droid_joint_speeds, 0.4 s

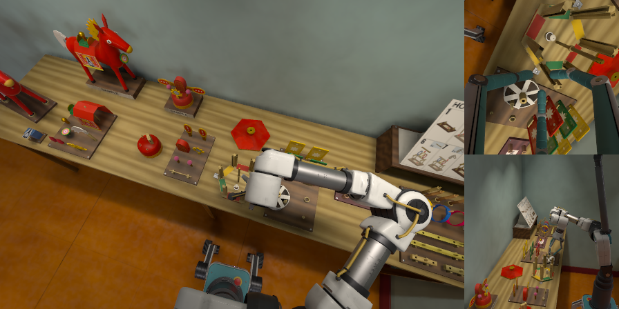R joints 114 32 -79 122 -90 98 -88, 463 -24 159, 27 3 -96, 96 -5 27, 32, tips 0 -23 200, 19 11 200, -20 11 200. Torso joints 176. Base. Camera 246 10 935, 40 9 -91, 23 -97 0

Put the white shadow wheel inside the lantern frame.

[-0.23, 0.63, 0.01, -0.05, 0.02, -0.18, -0.76, 0.82, 0.000, 0.000, 0.000, 0.000, 0.000, 0.000, 0.000, 0.000, 0.000, 0.001, 0.000, 0.000, 0.000]
